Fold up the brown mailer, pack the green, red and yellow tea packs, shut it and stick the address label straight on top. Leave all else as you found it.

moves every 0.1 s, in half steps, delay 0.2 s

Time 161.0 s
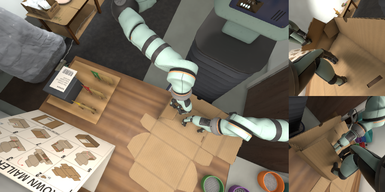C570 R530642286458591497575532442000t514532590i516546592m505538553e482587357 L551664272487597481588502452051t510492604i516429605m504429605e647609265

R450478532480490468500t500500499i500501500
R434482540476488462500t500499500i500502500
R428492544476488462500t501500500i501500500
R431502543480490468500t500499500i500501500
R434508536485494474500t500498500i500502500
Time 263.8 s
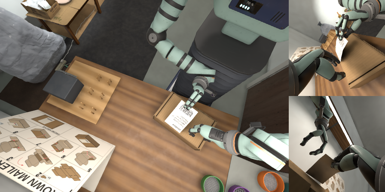C570 R540635288441526424484404479000t513535604i517543606m503545604e512630371 L548635261494599490587500451029t513481604i518440605m503439605e642599259

R507524509507500492500
R504516506506500496500
R502510505503500497500
hold
hold
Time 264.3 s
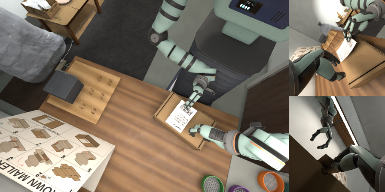C570 R542643290443535426479406472000t513535604i517543606m503545604e513632372 L548635261494599490587500451029t513481604i518440605m503439605e642599259

hold
R502498505 L469506522
R503498510 L438514542
L427518548
L431524548
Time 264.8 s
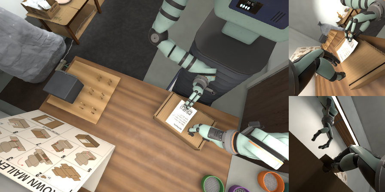C570 R542644291443536426478407471000t513535604i517543606m503545604e514632373 L546636262494599490587500451029t513481604i518440605m503439605e639599260

L446534538
L463540528
L482534517
R502496501 L499524508
R500496500 L511514511
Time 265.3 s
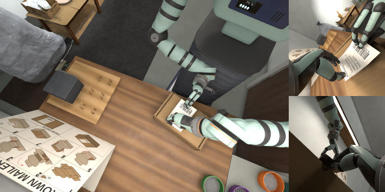C570 R542644292443536426478407471000t513535604i517543606m503545604e514632373 L529645273495599490587500451029t513481604i518440605m503439605e624604265

R499496497 L518510520i500498501
R497496497 L521510523t501501500
R495494496 L522510526
R494496493t501508497i500494498 L522512526t502501501i501498501
R494496493 L521512523i502497501e515518506
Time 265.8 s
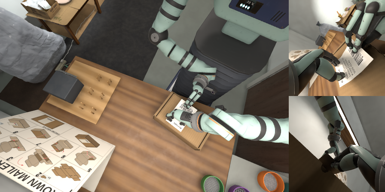C570 R542644291443536426478407471000t513535604i517544606m503544604e513632373 L531647277493599490587501452029t512481604i517441605m503439605e626606266

L516518519i502498501
Rt501508497i499496498m500500501 L510524513t506502500
Rt500505499i500499500m500501501
R498496499t500502499i500501500m500501500 Lt507501500i504499500
Rt500501499i500501500m500502499 Lt507501501i504498501
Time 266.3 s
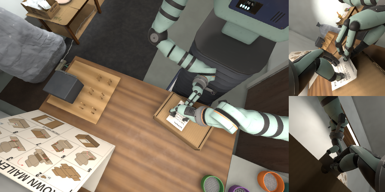C570 R541643290443537426477407471000t513531605i518544606m503544604e513632372 L534647281492599489588502452030t509482604i516439605m503439605e629609267

Rt500500499i500501500m500503499
Rt500500499i500502500m500503500 Lt504498500i501501500m500501500
Rt500496500i500507500m500506501 L507522503500500496500t503493499i500504500m500503500
Rt500492500i500511500m500509502 Lt503492499
Rt500491500i500508499m500507501 Li501505500
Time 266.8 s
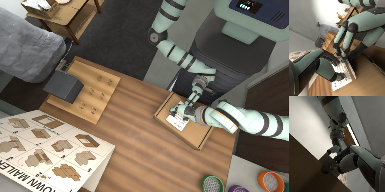C570 R541643290443536426478407471004t513530605i518546606m503546603e513632372 L534647281493599490587502452030t511482604i517440605m503439605e629609267

Rt499492499 Lt502496500i501504500
Rt499493500 Lt501499500i502503500m500499500
Lt501501500i502502500
Lt501502500
Li502501501m500499500
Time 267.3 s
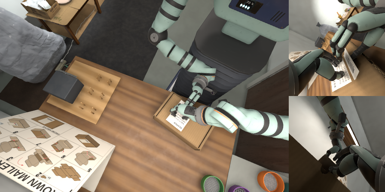C570 R541643290443536426478407471021t513522603i518555605m503555605e513632372 L534647282493599490588502452024t512477604i516440605m503442605e629609267

Lt501503501
Rt499498501
L506520500
R500498500t499499501 Lt501503501
R503496503t500502500
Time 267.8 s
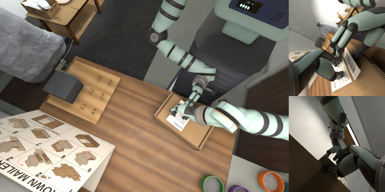C570 R541643290443536426478407471022t513520604i518556605m503555605e513632372 L534647282493599490588502452025t512478603i516440605m503440605e629609267

R506496507t500504500
R507496509 Li501499500
R509498510
R507498509
R507498509
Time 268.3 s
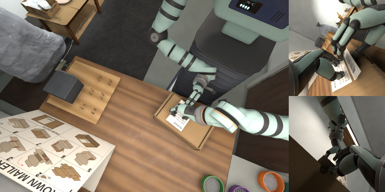C570 R542643291443536426478407471021t513522605i518556605m503555605e513632373 L534647282493599490588502452025t512478604i516440605m503440605e629609267

R507498509 Lt501504501
R507498509
R507498509
R507498509e502500501
R507498509
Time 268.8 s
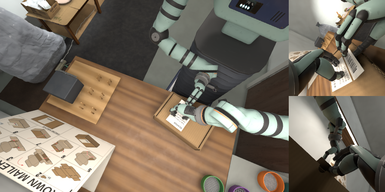C570 R544643294443536426478407471020t513523605i518556605m503555605e514634376 L534647282493599490588501452025t512477604i516440604m503440605e628609267

R504498506
hold
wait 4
R500500500
hold
hold
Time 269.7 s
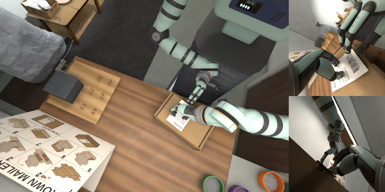C570 R545643296443536426478407471020t513523605i518556605m503555605e515634376 L534647282493599490588501452025t512478604i516440604m503440605e628609267

hold
R514498519511486494500
R526502537520472489500
R523524539523466486500
R515546532528464485500e438458488
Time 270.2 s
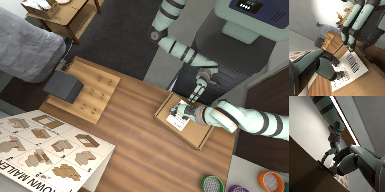C570 R548643298450542424477409465020t513523605i518556605m503555605e513633377 L534647282493599490588501452025t512477604i516440604m503440605e628609267

R503552514529464488500e436444467
R489546495525468491500e441438459
R483530489517482494500e463456468 L506514500
R487512488 L508510501
R494502493 L513508510
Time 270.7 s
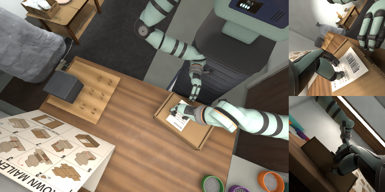C570 R550655303479563425483422439020t513523605i518556605m503555605e498621373 L534647282494599490588501452025t511478604i516440604m503440605e628608267

R499498497500500500500 L520508521
Rm500502501 L524508527i501500501
L524508527
Rm500503502 L524508527
L522508526
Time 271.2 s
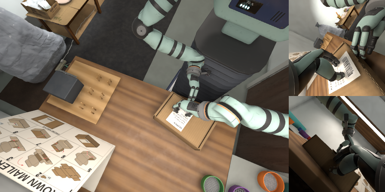C570 R549656302480564426483423438019t513523605i518556605m503553604e496619371 L538647286494599489588500452027t511480604i517440605m503440605e631609267

Rm500504502 L519508523
R497498503t500498500i500502500m500507501 L517506518
R483492532t500492500i500508500m500514501 L511494511
R466486562500498500500t500488500i500512500m500517500 L507474503m500499500
R447482571500496500500e448460554 L513438490t500503500i501497500m500497500
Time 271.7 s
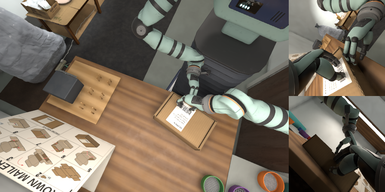C570 R549656302480564426483424438020t513523605i518556605m504554605e496619372 L542647291494599490588501452028t512481604i517441605m503440605e634611267

R432482565500496500500m500503499e442442548 L524412477t500507500i500493500m500493500
R424482555499496502500m500498500e443430546 L543414459t500510500i500491500m500491500
R421480546497496501500e448424544 L559430444i500492500m500492500
R422480533498496499500e456424534 L563442439i500496500
R428480523e465428527 L560448442m500498500
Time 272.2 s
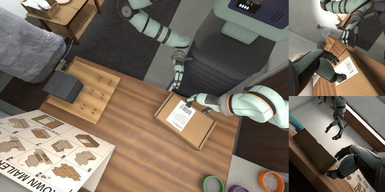C570 R533652318483565426485424437045t512511605i518568605m504569605e482607385 L547632286494599489588500452040t512487605i518434605m503434605e639601261

R442484515499498502500 L549458453
R457488511 L538470466
R478492506 L520482482
R495496502500500500500
R499498502
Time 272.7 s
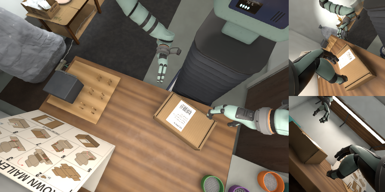C570 R515648324485564425487423437044t512511605i518568605m504568606e473590393 L562619272494599490587500452049t512492604i518430605m503429605e654590257

hold
hold
hold
R504498502
hold
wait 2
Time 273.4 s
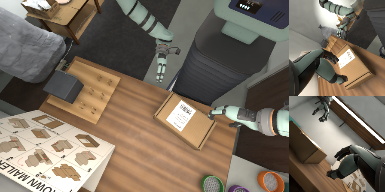C570 R515648325485564425487423437044t512511605i518568605m504568606e473589393 L562619272495599490587500452049t512492604i518430605m503429605e654590256

L464524498t500495500i500505500m500505500
L425550498
R501498503 L410558498t500495500i500505500m500505500
L410558498t500498500i500501500m500501500e415544524
L414558500t501494500i500504500m500502500
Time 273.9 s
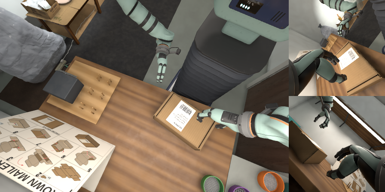C570 R515648325485564425487423437044t512511605i518568605m504568606e473589393 L554624271495599490587500452043t512488605i518433605m503433605e646594257

L419560504t501500500i500501500m500501500
L438560509t500496500i500504500m500502500
L457554515t500501500i500499500
L478540511i500499500
L494524504
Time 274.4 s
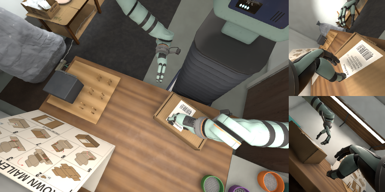C570 R515648325485564425487423437044t512511605i518568605m504568606e473589393 L530643272495599490587499451034t513484605i518438605m503436605e625603264

L502514501
L504516500
hold
Li501498501
L506516502i501497501
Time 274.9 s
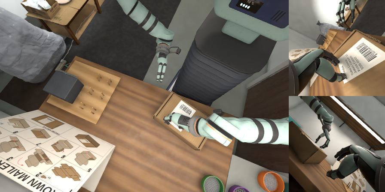C570 R515648325485564425487423437044t512511605i518568605m504568606e473589393 L528647273494599490588501452035t512485604i517438605m503436605e623606267

L509516506
L510514508
L511512509i502496501
L511500509t503501500
L510480506t503504500i503494501m500497500
L523446503t501507500i502490500m500493500
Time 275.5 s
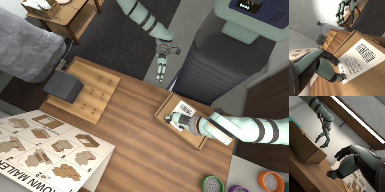C570 R515648325485564425487423437044t512511605i518568605m504568606e473589393 L529647274493599490588501452035t511485604i516437605m503436605e624606267

L541416499i500494499
L564418491t499504500i499498499
L580430485i499501500
L584442484
L578450484
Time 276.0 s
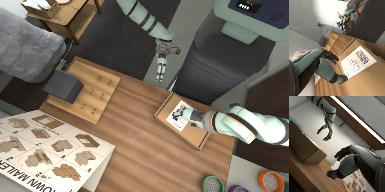C570 R515648325485564425487423437044t512511605i518568605m504568606e473589393 L538633274494599489588500452049t513491604i519428605m503430605e632599261

L564460487
L547470491
L526484495
L509494499
hold
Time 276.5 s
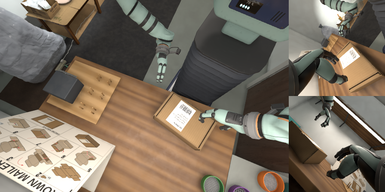C570 R515648325485564425487423437044t512511605i518568605m504568606e473589393 L556621270494599489588500452050t513492604i518429605m503430605e649591256

hold
hold
hold
hold
hold
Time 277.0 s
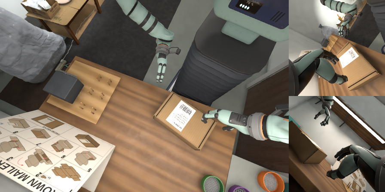C570 R515648325485564425487423437044t512511605i518568605m504568606e473589393 L557620269495599490588500452050t513492604i518429605m503430605e649591256

hold
hold
hold
hold
hold
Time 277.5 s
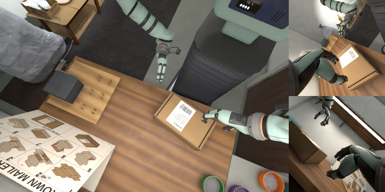C570 R515648325485564425487423437044t512511605i518568605m504568606e473589393 L557620269495599490588500452050t513492604i518429605m503430605e649591256

done
